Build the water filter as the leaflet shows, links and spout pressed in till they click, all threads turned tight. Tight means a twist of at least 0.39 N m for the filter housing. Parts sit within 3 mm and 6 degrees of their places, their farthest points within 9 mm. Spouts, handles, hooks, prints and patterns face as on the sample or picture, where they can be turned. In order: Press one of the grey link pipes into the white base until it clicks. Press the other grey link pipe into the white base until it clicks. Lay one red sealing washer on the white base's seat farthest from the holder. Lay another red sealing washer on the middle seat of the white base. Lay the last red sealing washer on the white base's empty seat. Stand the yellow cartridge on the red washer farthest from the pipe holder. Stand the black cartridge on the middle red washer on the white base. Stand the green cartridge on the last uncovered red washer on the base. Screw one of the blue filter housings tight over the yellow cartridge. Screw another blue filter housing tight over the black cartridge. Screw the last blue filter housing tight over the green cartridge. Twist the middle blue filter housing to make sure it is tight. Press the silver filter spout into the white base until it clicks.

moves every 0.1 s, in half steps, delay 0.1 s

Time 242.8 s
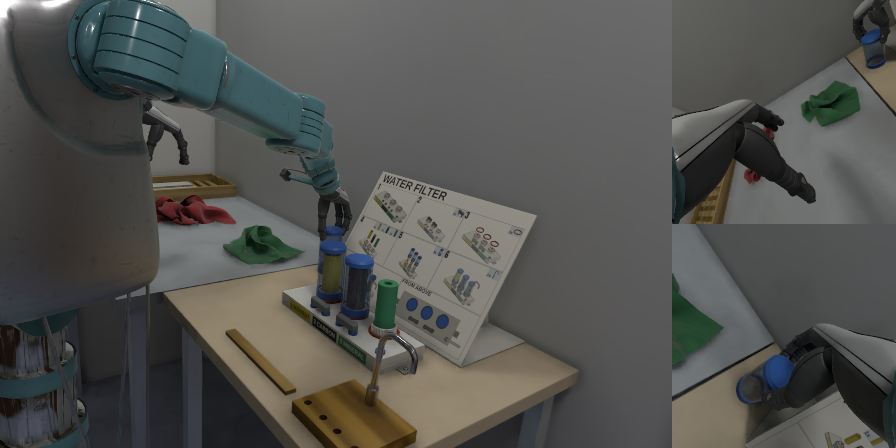C516 R504594557500600501555499583052t515510625i521578626m504577625e485522467 L401558560500600500445500416096t515512623i521394624m504394625e314511542

R493410475500452500500t500508499i500495499m500498500e579446452
R489408458498432501500t502525496i500487497m501492498
R486412442498420501500t503539491i499478494m501488497
R486418432498416501500t504541489i499474493m501487497
R491428422498416501500t504541488i499472492m500485496
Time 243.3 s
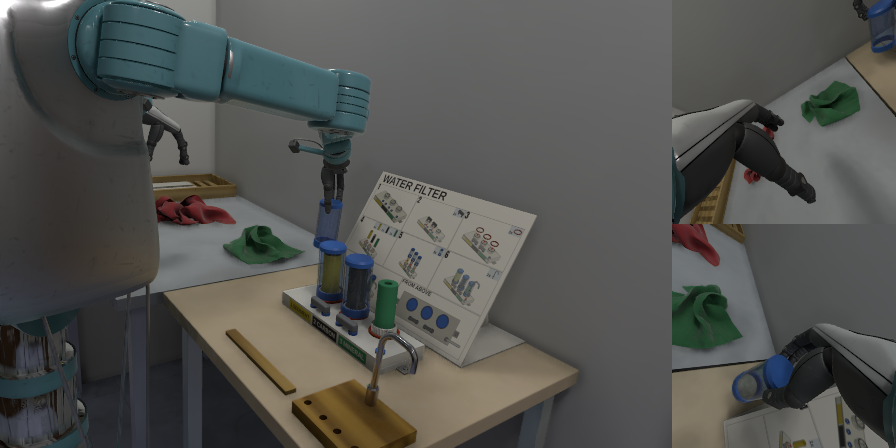C516 R502573548500600500511500599047t515513624i521576625m504575625e504510453 L401558560500600500445500416096t515512623i521394624m504394625e314511542

R492438413498416501500
R495446408500416503500
R500452404500416503500
R508460401498416501500e517490459
R514464399498418501500e514486469
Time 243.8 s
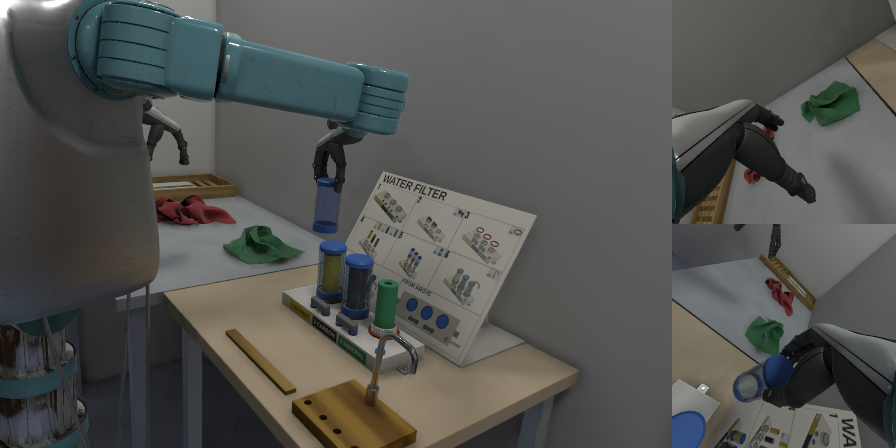C516 R501556525501600500439500580046t515514624i522576625m504575625e514508437 L401558560500600500445500416096t515512623i521394624m504394625e314511542

R521470401498418501500e510486480
R527476399498416501500
R532480400497416502500
R541484401496418501500
R546490405497418500500
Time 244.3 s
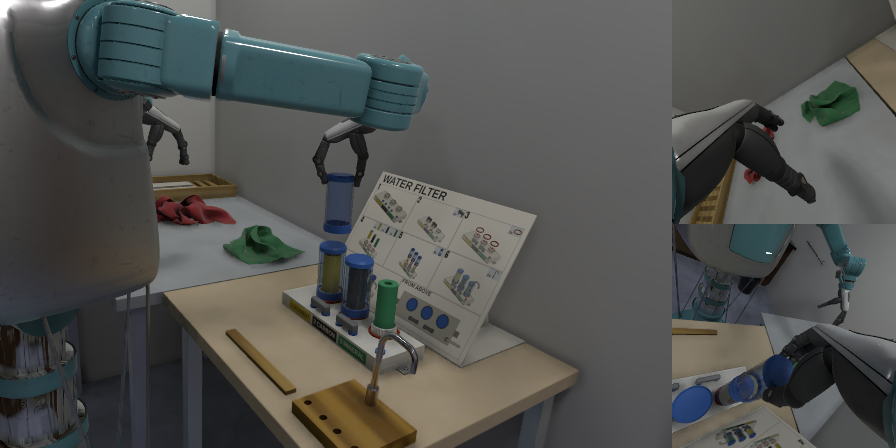C516 R507549499500600501401500516046t515514624i522576625m504575625e517505430 L401558560500600500445500416096t515512623i521394624m504394625e314511542

R551496408498418501500e506478491
R558504411498416501500e506466488
R563512414497416500500e506458488
R565526423497420500500e504464489
R560540437497428500500e502476489
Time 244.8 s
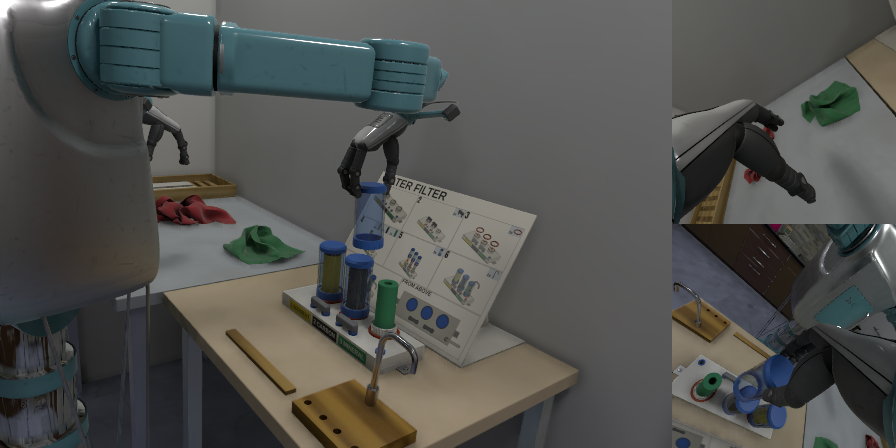C516 R521549475500600501417500444046t515514624i522576625m504575625e519498426 L401558560500600500445500416096t515512623i521394624m504394625e314511542

R543552457497450500500e501498494
R524554479499476498500e500512500
R510536493499492498500
R503512498
R502500499500500500500
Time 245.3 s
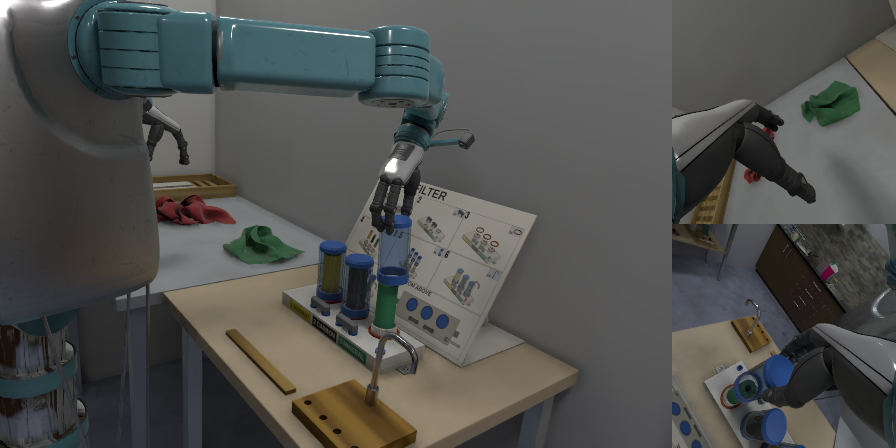C516 R530560465500600500444500417046t515514624i522576625m504575625e519497424 L402558560500600500445500416096t515512623i521394624m504394625e314511542

hold
hold
hold
R497524500503500500500
R497550500506500501500
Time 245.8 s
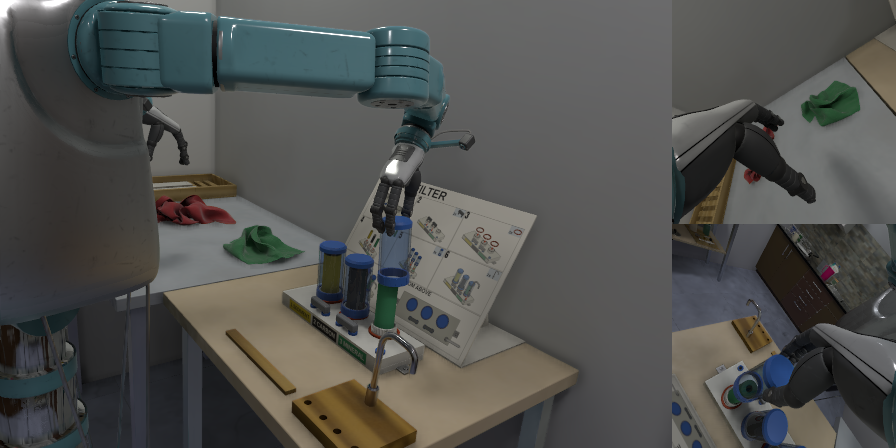C516 R531561465500600500444500417046t515514624i522576625m504575625e519498424 L401558560500600500445500416096t515512623i521394624m504394625e314511542

R497566500
R500568500
R500566500
R500560500
R498546501
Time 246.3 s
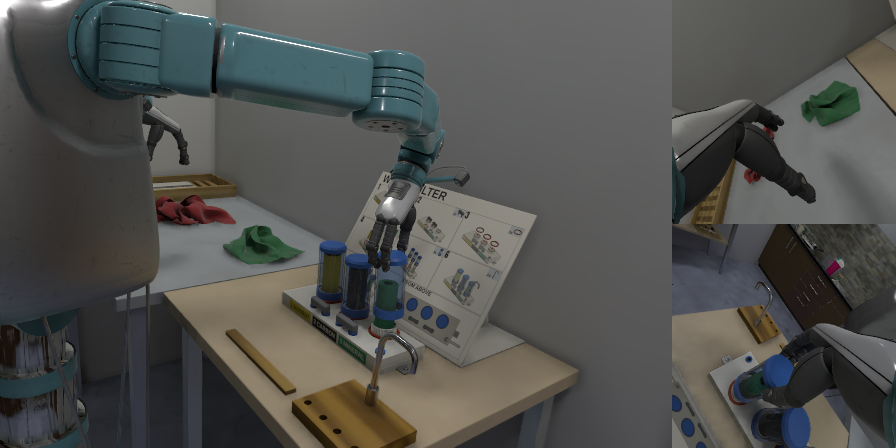C516 R530578465499600502444501417046t515514624i522576625m504575625e518505426 L401558560500600500445500416096t515512623i521394624m504394625e314511542

R500530500
R500514500
hold
R498514501
hold
R498512501
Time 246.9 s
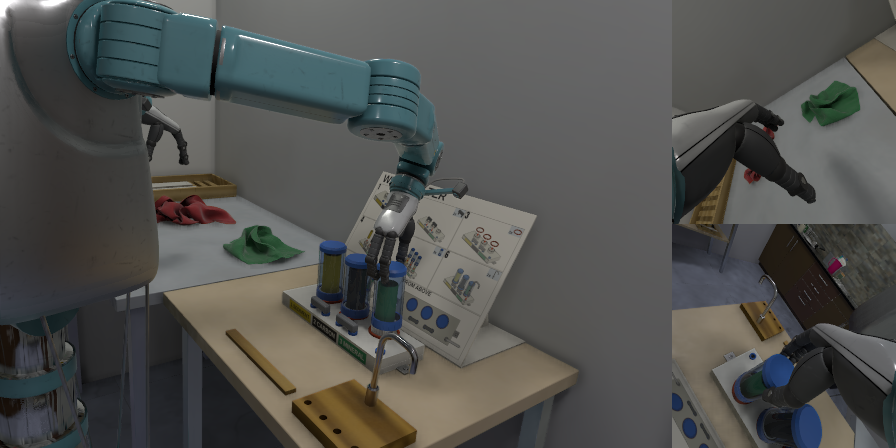C516 R530582465500600502444501417046t516514624i522575625m504574624e517508427 L401558559500600500445500416096t515512623i521394624m504394625e314511542

R498506501
R498498501
R500490500e503488498
R500484500
R500486500
hold
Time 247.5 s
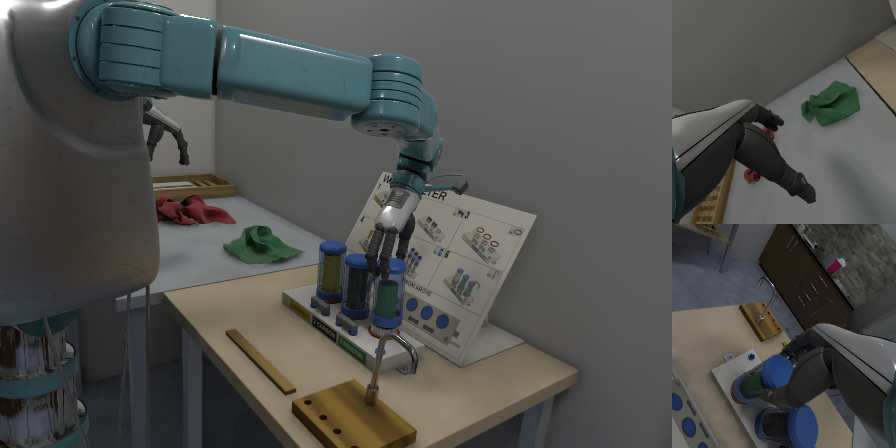C516 R530580465500600502444501417046t516514624i522576625m504574625e518506427 L401558560500600500445500416096t515512623i521394624m504394625e314511542

R500498500
hold
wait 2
R500508500500500503500
R500516500498500504500
R500520500498500504500
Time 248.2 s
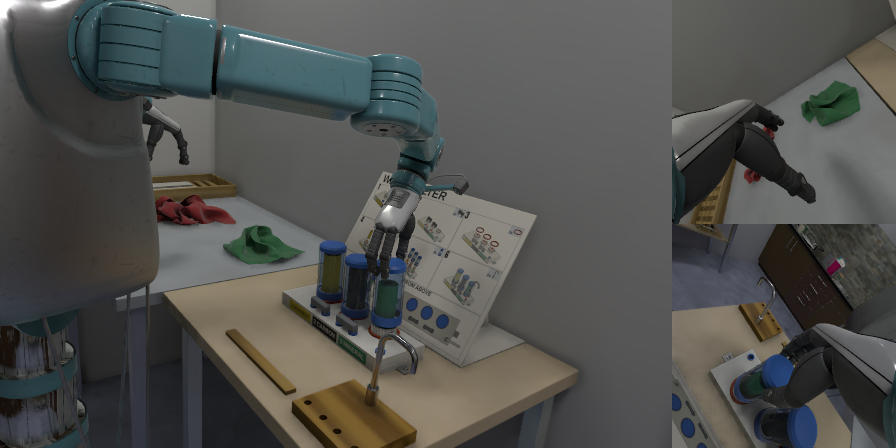C516 R530581465498600502444501417046t516514624i522576625m504574625e518506427 L401558560500600500445500416096t515512623i521394624m504394625e314511542

R500518500500500503500
R499510498
hold
hold
R499504498498522501500
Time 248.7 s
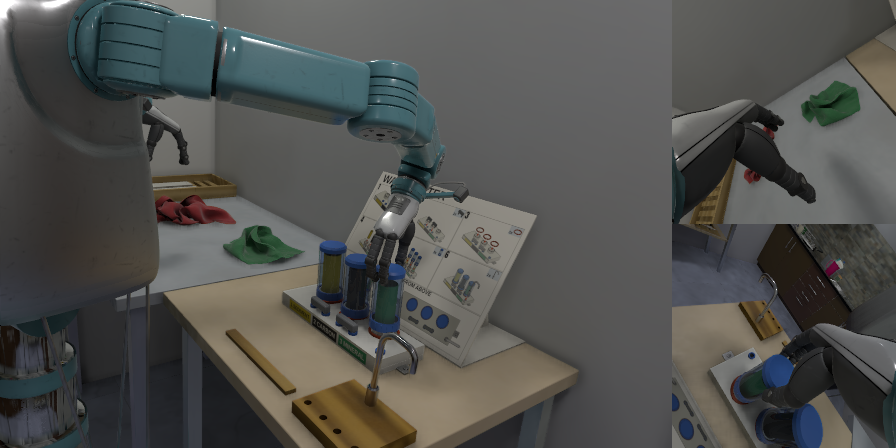C516 R530583465497600501444499417046t516513624i522575625m504574625e517508429 L401558560500600500445500416096t515512623i521394624m504394625e314511542

R499504498498548501500
R497506500500580500500
R497506500502606499500e512504450
R498506501500618500500
R498506501501620502500
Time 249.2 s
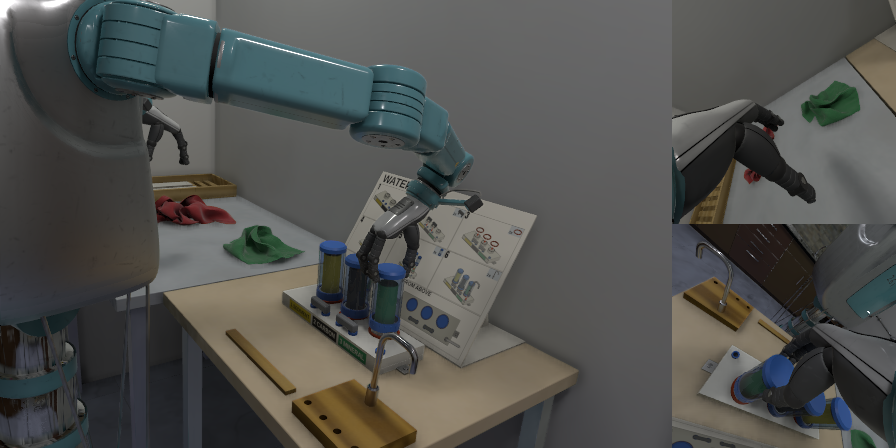C516 R530583465499600503405500468046t515513624i522575625m504574625e518510423 L401558560500600500445500416096t515512623i521394624m504394625e314511542

R498506501501620502500e507492394
R500506503500622500500
R500506503500622500500
R501506502500618500500
R501504502501602502500
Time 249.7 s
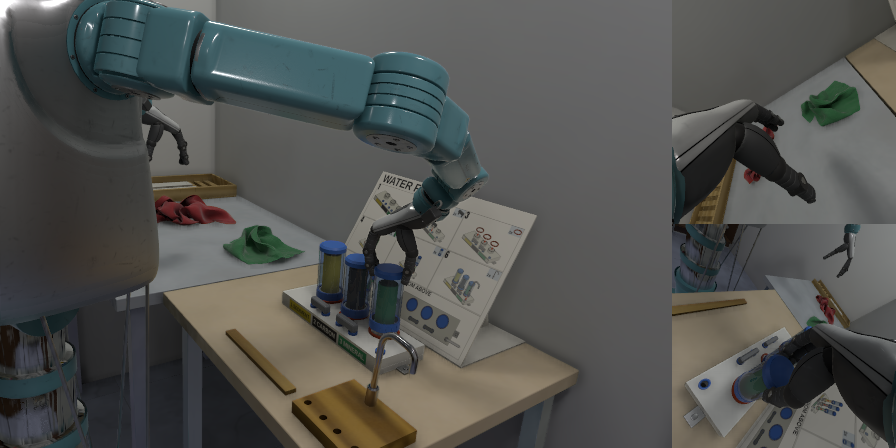C516 R530583466503600503428500569046t515513624i522575625m504574625e519507396 L401558559500600500445500416096t515512623i521394624m504394625e314511542

R500506500501584502500
R500506500500576500500
R500506500500568500500
R500504500500560500500
R500504500500554500500
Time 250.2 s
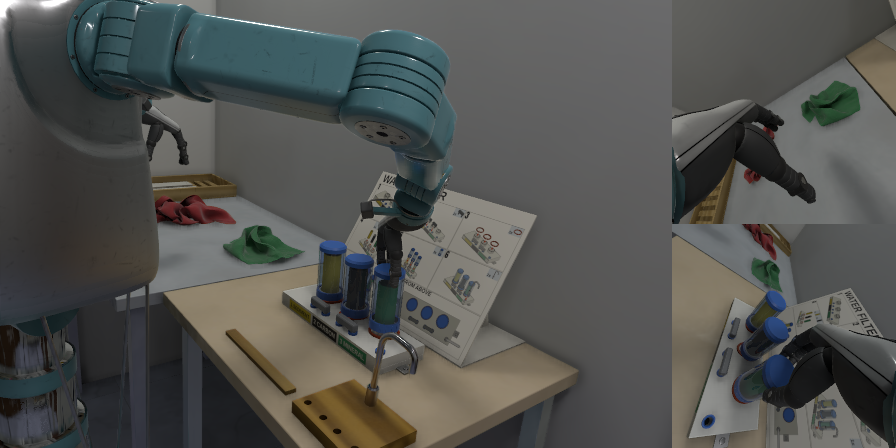C516 R530583466504600501492500600046t515513624i522575625m504574625e516503381 L401558559500600500445500416096t515512623i521394624m504394625e314511542

R500506500500552500500
R500506500500556500500
R500506500500562500500
R500504500500566500500
R502504499500570500500
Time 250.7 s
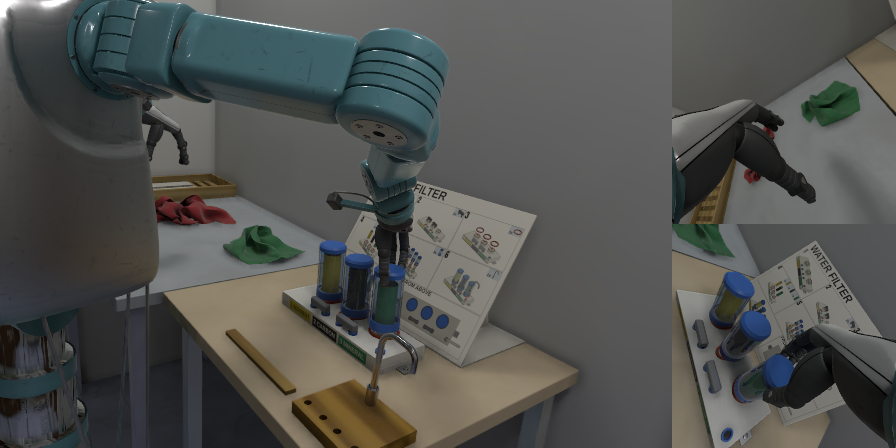C516 R531583466504600499542500591046t515513624i522575625m504574625e515503379 L401558559500600500445500416096t515512623i521394624m504394625e314511542

R502506499500584500500e514510542
R502506499500604500500
R502504499500618500500
R502504499500622500500
R500504497499620498500
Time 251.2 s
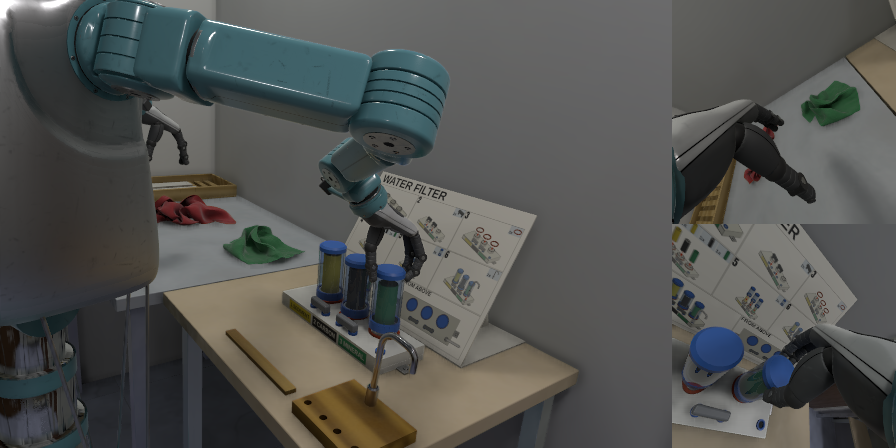C516 R531583466501600497597500524046t515513624i522575625m504574625e518507391 L401558559500600500445500416096t515512623i521394624m504394625e314511542

R500504497499620498500e502528599
R500504497500620500500
R500504497498620501500
R498504497497608500500
R498504497497588500500e489516546
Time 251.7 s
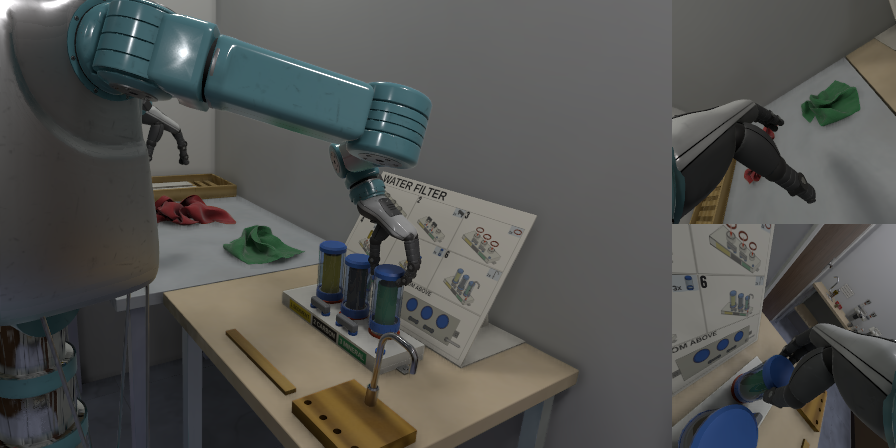C516 R531583465497600497567499426046t514513624i522575625m504574625e518515415 L401558560500600500445500416096t515512623i521394624m504394625e314511542

R499504498500556500500
Rt506542487m501486496
hold
hold
R500500500t505537490i498475493m501487496
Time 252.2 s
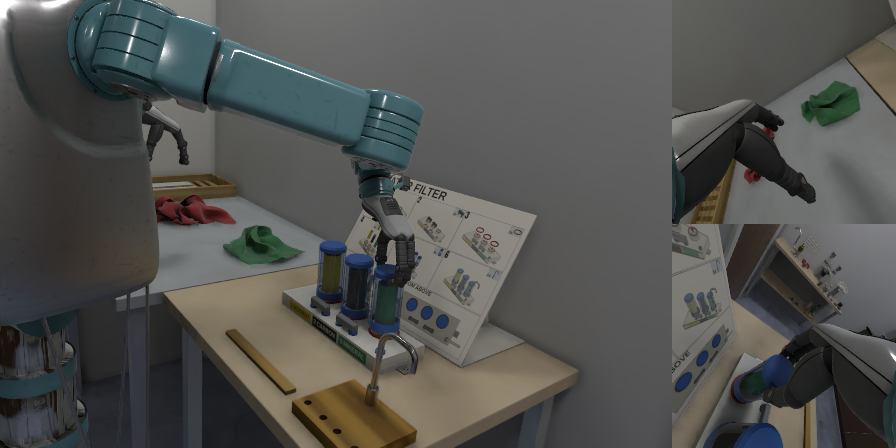C516 R531583465497600498539499408046t515513624i522575625m504574625e517517421 L401558559500600500445500416096t515512623i521394624m504394625e314511542

R500498500t502518498i499488498m500494499
R500498500500490500500t499500500i501500500m499500500
R500500500500472500500t499499500i501501500m500501500
R501500502502438499500t499499500i500502500m500502500
R501500502503406498500t500499500i500502500m500502500
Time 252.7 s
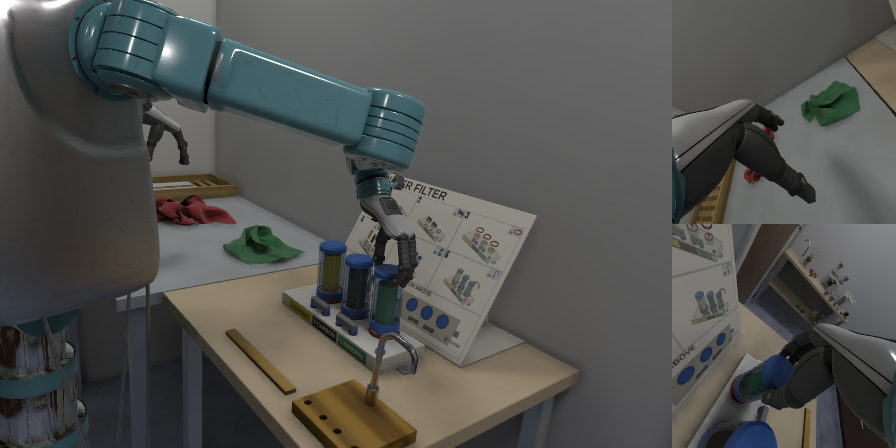C516 R531583465497600497553499415051t515511625i522577626m504576625e517517420 L401558560500600500445500416096t515512623i521394624m504394625e314511542

R500500503504390499500t500497500i500503500m500504500e511472432
R500500503504388499500t500494500i500508500m500510500
R498500501503388500500t500496500i499506500m500507500
R498500501503388500500t500499500
R498500501501388502500t500502500
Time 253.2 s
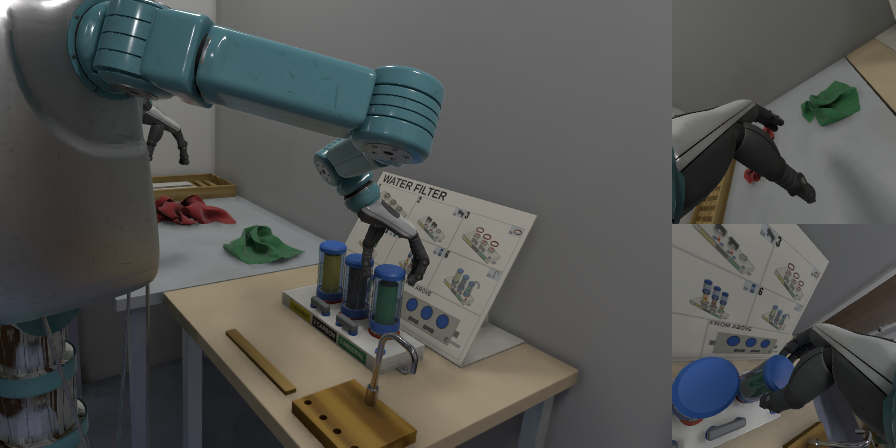C516 R531583466500600499600500499064t515506625i522585626m504585625e519511401 L401558560500600500445500416096t515512623i521394624m504394625e314511542

R497500500501390502500
R499500498501396502500
R500500500501402502500t500501500
R502500499501416502500
R503500500501432502500
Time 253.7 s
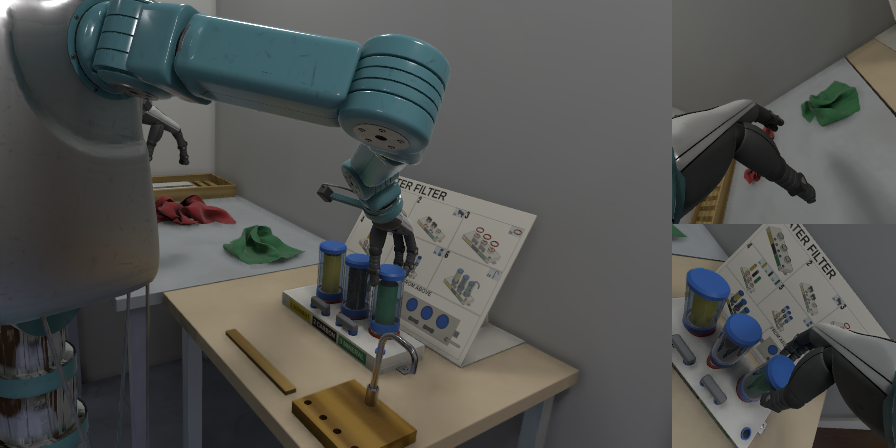C516 R530583466500600499558501582062t515508625i521585626m504585625e515504381 L401558559500600500445500416096t515512623i521394624m504394625e314511542

R503500500501442502500
R503500500501444502500
R502500499500444500500
R500500500500444500500
R500500500500444500500
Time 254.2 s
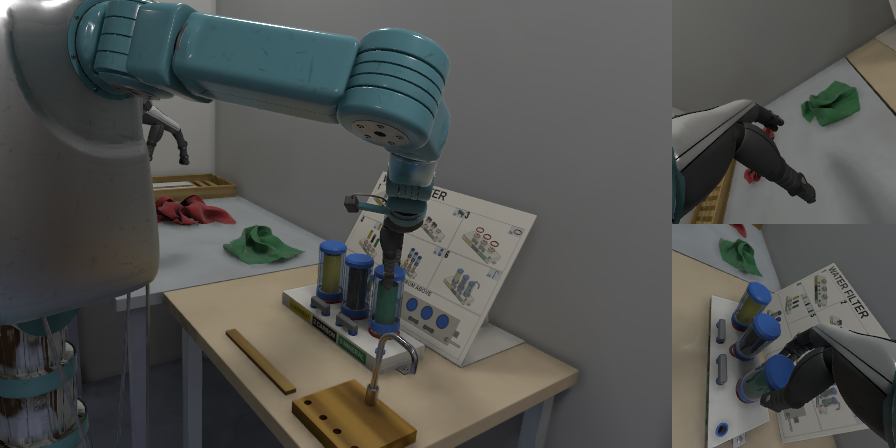C516 R530583466500600499508501600062t515508625i521585626m504585625e515503379 L401558560500600500445500416096t515512623i521394624m504394625e314511542

R500500500500442500500e511500527
R499500498500430500500
R498498501500414500500
R497500500501400502500
R498500501501390502500
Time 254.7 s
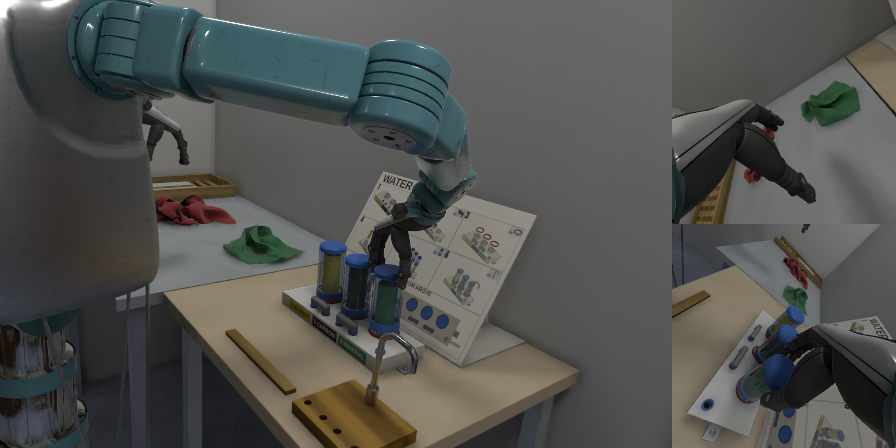C516 R530583465500600499445501584062t515508625i521585626m504585625e518505388 L401558559500600500445500416096t515512623i521394624m504394625e314511542

R500502500500386500500
R499502498500386500500
R499500498500388500500
R502500499499388498500e491504597
R502500499498386497500
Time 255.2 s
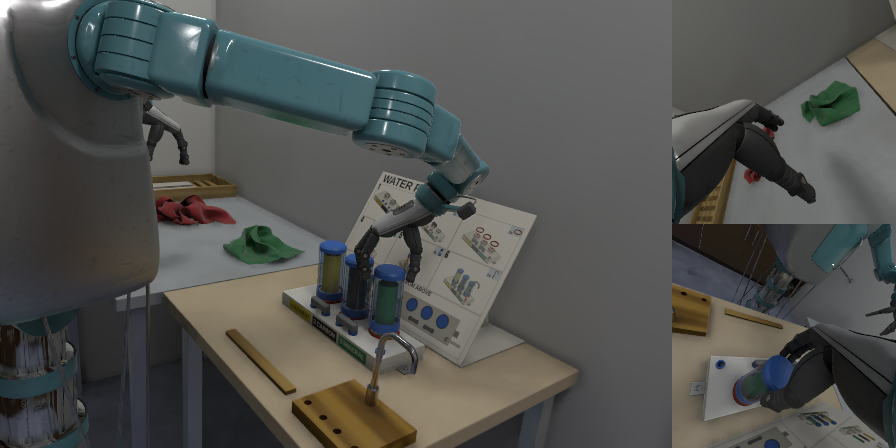C516 R530583465499600501400499496062t515508625i521585626m504585625e519511413 L402558560500600500445500416096t515512623i521394624m504394625e314511542

R503500500499386498500e488492570
R504502499499394498500
R504500499499412498500
R502500499499440498500
R500500500499472498500
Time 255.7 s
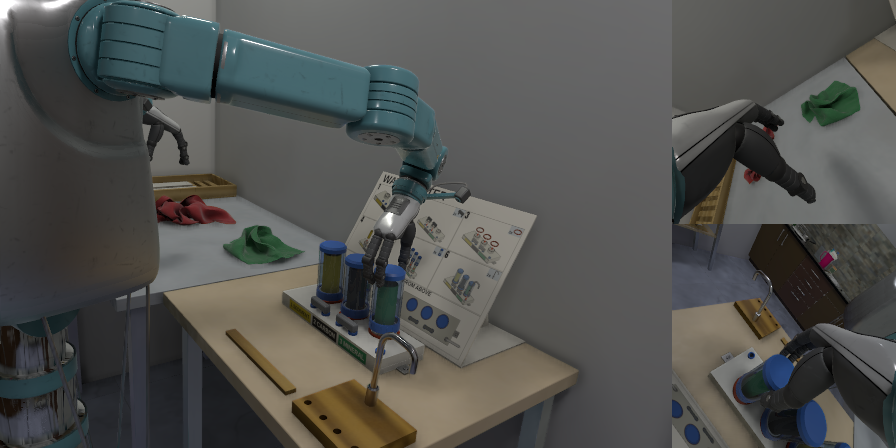C516 R530583465499600500442500418062t515508625i521585626m504585625e517510428 L401558560500600500445500416096t515512623i521394624m504394625e314511542

R500500500
hold
R500500500500500500500
hold
Rt500504500i500495500m500495500
R500502500502500499500
Rt500504500i500495500m500495500
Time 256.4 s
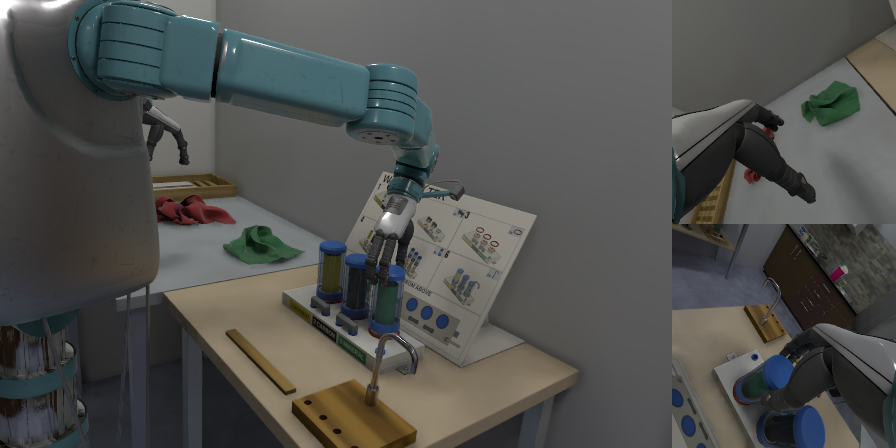C516 R530583465500600500448500414058t515510625i521582626m504582625e517509429 L401558560500600500445500416096t515512623i521394624m504394625e314511542

Rt500504500i500495500m500495500
R500500500500510500500t500504500i500495500m500495500
R500500500500530500500t500499500i500499500m500495500
R500500500500558500500t500504500i500497500m500498500e501502492
R500500500501588502500t502521497i499487498m501494498
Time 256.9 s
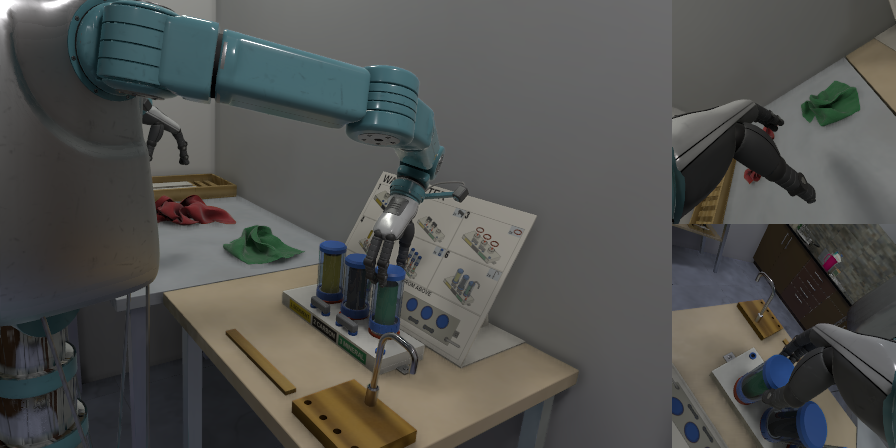C516 R530583465500600500436500423051t515511625i521578626m504577626e517510428 L401558560500600500445500416096t515512623i521394624m504394625e314511542

R500502500501606502500t503536491i499477494m501489496
R498502501500614500500t504541488i499473493m501486496e512502433
R498500501500616500500t505541487i499472492m500485496
R498500501500616500500
R500500500500614500500e503484395
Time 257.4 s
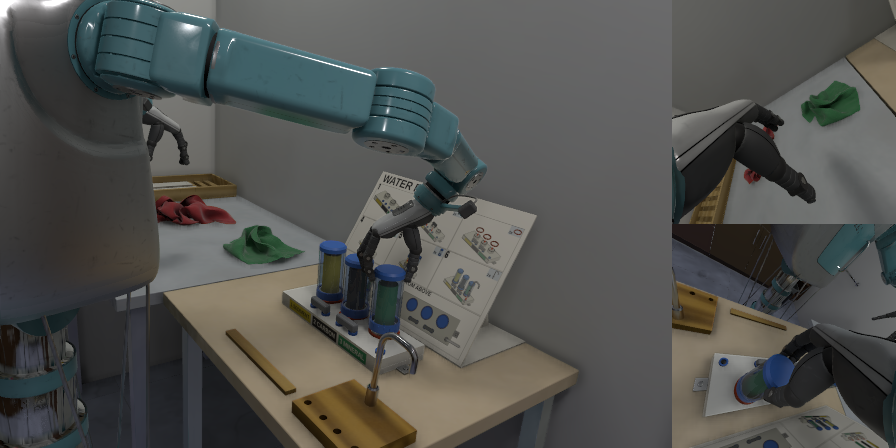C516 R530584465500600500401500512046t514515624i522576625m504576625e519511415 L402558560500600500445500416096t515512623i521394624m504394625e314511541

R500500500500614500500
R500500500503612500500
R500500500503604500500
R500500500500596500500
R498500501500580500500
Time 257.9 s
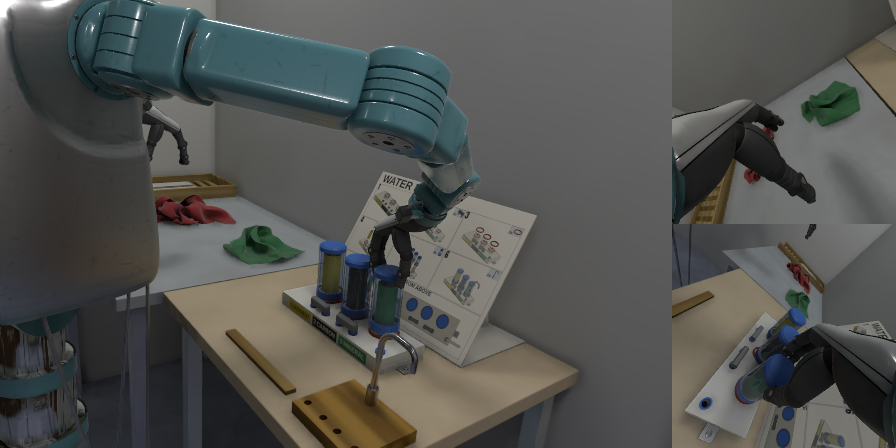C516 R530584466500600500457500590046t515515624i522577625m504576625e518506389 L401558559500600500445500416096t515512623i521394624m504394625e314511542

R498500501502564499500
R499500498500556500500
R497500500500554500500
R498500501500554500500
R498500501500554500500
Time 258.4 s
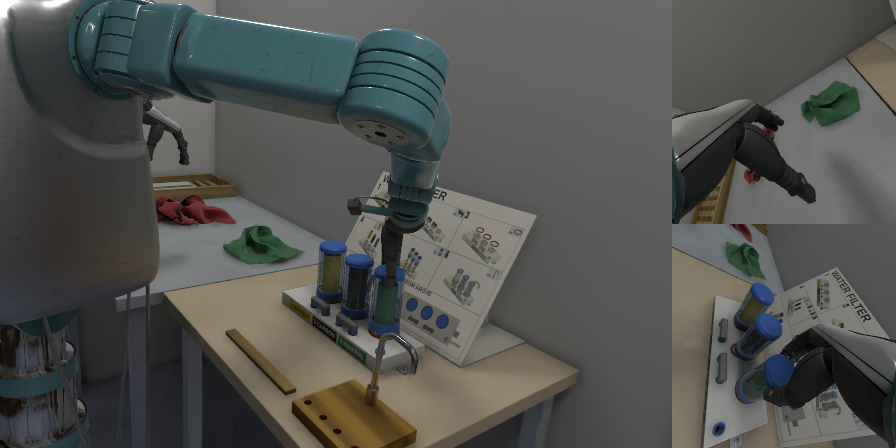C516 R530584466500600500513500599046t515515624i522577625m504576625e515503379 L402558560500600500445500416096t515512623i521394624m504394625e314511542

R498500501500556500500
R498500501500556500500
R498500501498566501500
R500500500498582501500
R500500500500596500500e516516551
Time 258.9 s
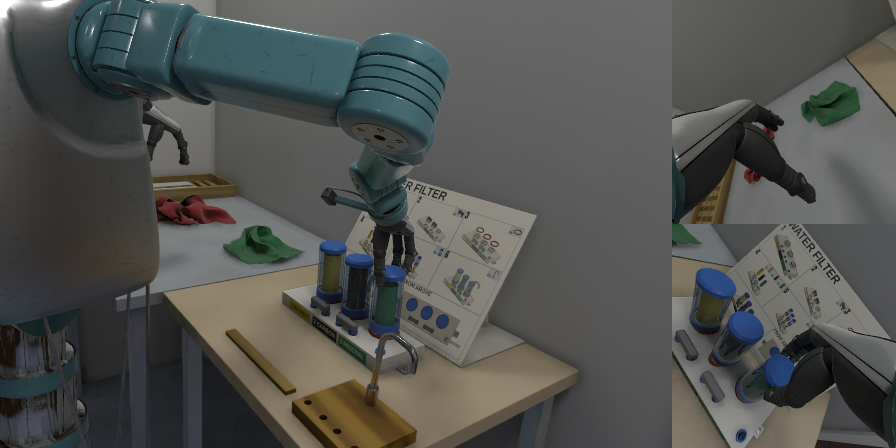C516 R531584466500600500563500577046t514515624i522577625m504576625e515504380 L402558559500600500445500416096t515512623i521394624m504394625e314511542

R500500500500608500500
R501500502500614500500
R501500502498616501500
R500500500498616501500t507541487e506528601
R500500500497618500500
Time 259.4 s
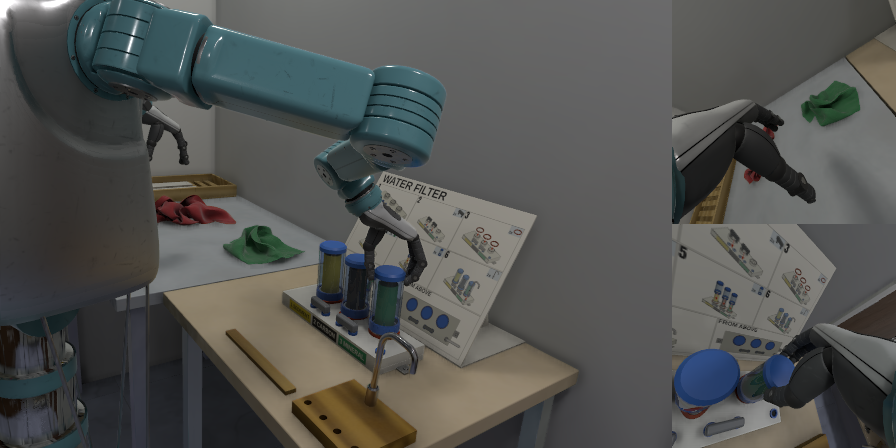C516 R531584466500600501599501489046t514514624i522576625m504576625e519511398 L401558559500600500445500416096t515512623i521394624m504394625e314511542

R500500500497612500500
R500500500498594501500
R500500500498570501500
R500500500498538501500
hold
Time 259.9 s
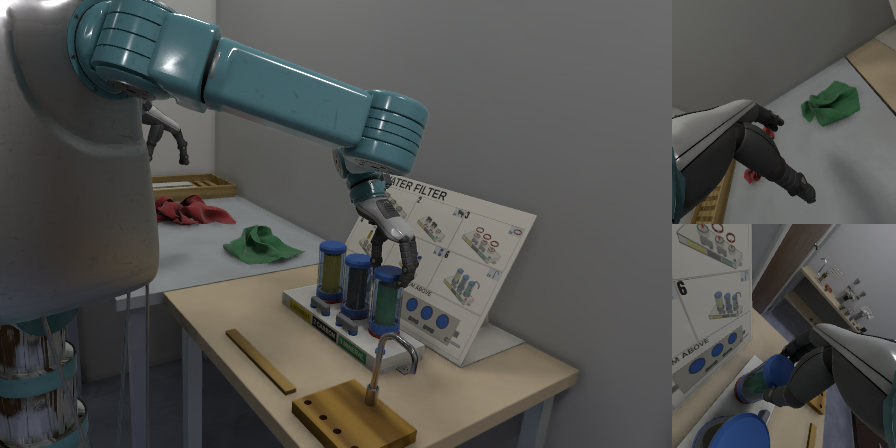C516 R531584465501600501559500420046t515514624i521576625m504575625e518517416 L401558559500600500445500416096t515512623i521394624m504394625e314511542

hold
Rt504528494i499482496m501490498
Rt501507500i500496500m500498500
R501500502t500499500i500501500m500501500
Rt500499500i500501500m500501500
Rt500499500i500502500m500502500
Rt501499500i500502500m500502500
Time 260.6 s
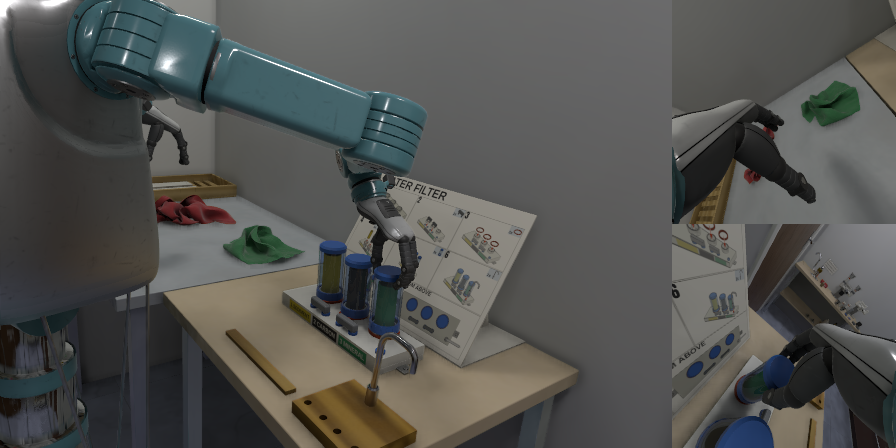C516 R531584465501600501558500418051t514512625i521579626m503577626e517518417 L401558559500600500445500416096t515512623i521394624m504394625e314511542

Rt501494500i500507500m500507500
Ri500508500m500509500
Rt500497500i500505500m501505500
Rt500501500i500501500
R500500500500496500500i500499500
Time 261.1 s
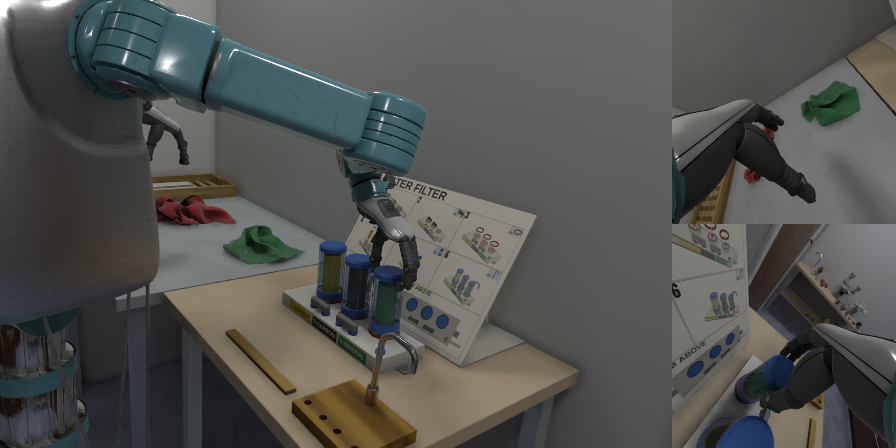C516 R531584466500600500558500418064t515507625i521586626m504586626e517518417 L401558560500600500445500416096t515512623i521394624m504394625e314511542

R500500500500486500500e504490495
R500500500500468500500
R500500500500434500500
R500500500500404500500
R498500501500392500500
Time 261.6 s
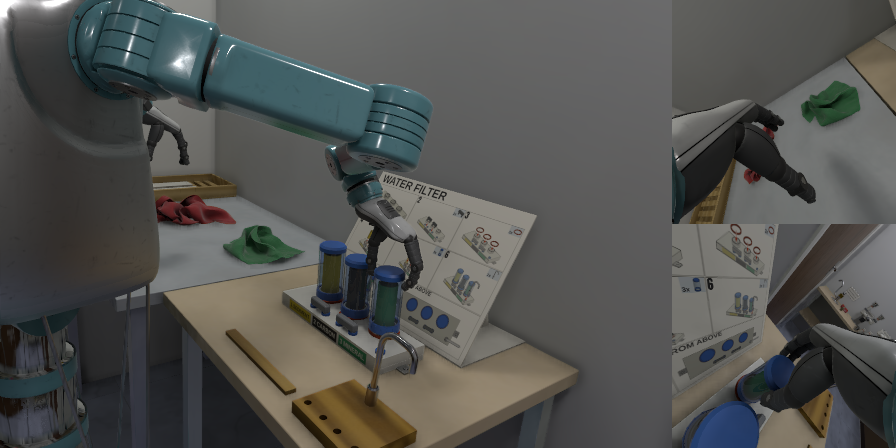C516 R531584466500600500583500444062t515508625i521585626m504585626e518515413 L401558560500600500445500416096t515512623i521394624m504394625e314511542

R498500501500390500500e503466418
R497500500500390500500
R498500501500390500500
R500500500501388502500
R499500498501394502500
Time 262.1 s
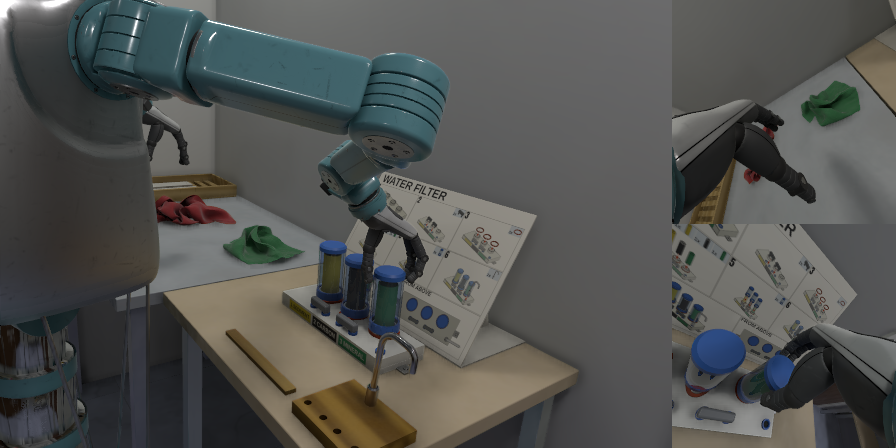C516 R530584466500600500591500541062t515508625i521585626m504585626e518508391 L401558560500600500445500416096t515512623i521394624m504394625e314511542

R499500498501410502500
R500500500500422500500
R503500500500430500500
R503500500501436502500
R502500499503442500500
